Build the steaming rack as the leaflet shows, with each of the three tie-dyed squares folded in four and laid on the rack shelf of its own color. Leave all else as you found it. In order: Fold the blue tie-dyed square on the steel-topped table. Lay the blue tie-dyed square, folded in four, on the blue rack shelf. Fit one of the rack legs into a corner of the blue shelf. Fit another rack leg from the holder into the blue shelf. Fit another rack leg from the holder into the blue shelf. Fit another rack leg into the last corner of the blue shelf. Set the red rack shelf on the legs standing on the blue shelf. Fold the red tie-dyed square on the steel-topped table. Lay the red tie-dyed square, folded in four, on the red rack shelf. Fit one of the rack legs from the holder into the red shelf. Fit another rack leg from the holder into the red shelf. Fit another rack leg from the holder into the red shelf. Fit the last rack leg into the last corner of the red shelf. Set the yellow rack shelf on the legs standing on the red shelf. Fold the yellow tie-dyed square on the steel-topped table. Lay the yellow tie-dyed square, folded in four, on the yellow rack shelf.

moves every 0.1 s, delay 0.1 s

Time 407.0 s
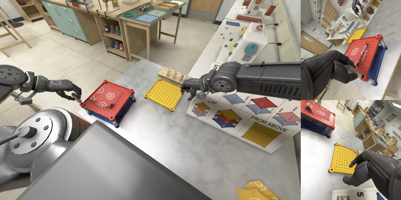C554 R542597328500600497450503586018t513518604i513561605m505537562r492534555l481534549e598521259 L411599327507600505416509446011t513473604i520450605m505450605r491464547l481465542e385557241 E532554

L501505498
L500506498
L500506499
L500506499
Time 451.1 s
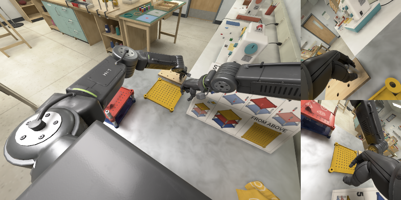C554 R542598328500600497450503586018t513518604i513561605m505537562r492534555l481534549e597520258 L554627392505600507441509420013t513474605i521447606m505448606r492466555l482467550e474559338 E532554

Lt501491497i499503499m500502498r500500499l500500499
Lt501488497i499504499m500502498r500500497l501500498
Lt500492498
Ll501500498
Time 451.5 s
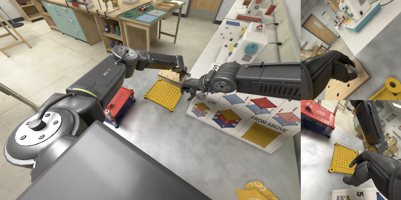C554 R542598328500600497450503586018t513518604i513561605m505537562r492534555l481534549e597520258 L554627392505600507441509420012t513472605i520447606m505449605r492466554l482467549e474559338 E532554

Lr500500498l500500498
Lr500500498l500500498
Lr500500498l500500498
Lt501492497m500504498r500500498
Lr500499498l500499499
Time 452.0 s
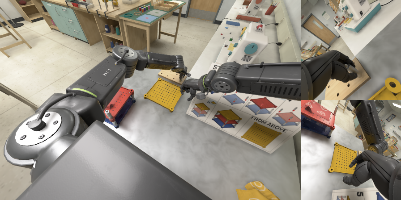C554 R542598328500600497450503586018t513518604i513561605m505537562r492534555l481534549e597520258 L554627392505600507441509420012t513472605i520447606m505449605r492466551l482467546e474559338 E532554

Ll500499499
Ll500499499
Lr500499499l500499499
Lt500491498i499505499l500499499
Li499505498r500499499
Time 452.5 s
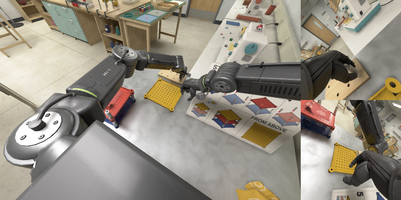C554 R542598328500600497450503586018t513518604i513561605m505537562r492534555l481534549e597520258 L554627392505600507441509420012t513472604i520447606m505449605r492465549l482466544e474559338 E532554

hold
Lr500500499l500500499
L499495499t501490497
L499489499
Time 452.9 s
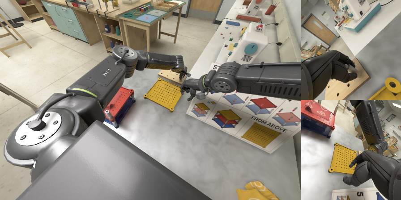C554 R542598328500600497450503586018t513518604i513561605m505537562r492534555l481534549e597520258 L554627392505600507441509420012t513472605i520448605m505449605r492464548l482465543e474559338 E532554

L499478498r499499499
L498465498
L497455497
L494451496500501500500e487474504
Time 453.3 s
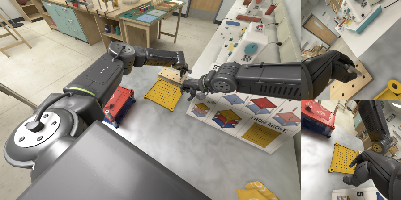C554 R541598328500600497450503586018t513518604i513561605m505537562r492534555l481534549e597520258 L554619392505600507441509420011t513472605i520447605m505449605r491464547l482465543e472556339 E532554

L487455492500503500500e480475504
L479461488500505500500e469477503
L468468482499506500500e457482502
L458473477499507500500e449484500
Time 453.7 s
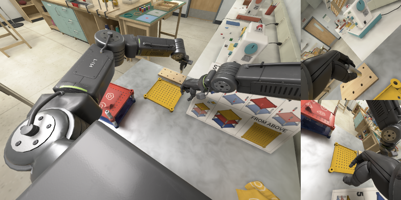C554 R541598328500600497450503586018t513518604i513561605m505537562r492534555l481534549e597520258 L548603389506600507437509423011t513472605i520447605m505449605r491464547l481465543e461546341 E532554

L450478473499508500500
L446481471499508501500
L446486470499508501500
L449489471499508501500
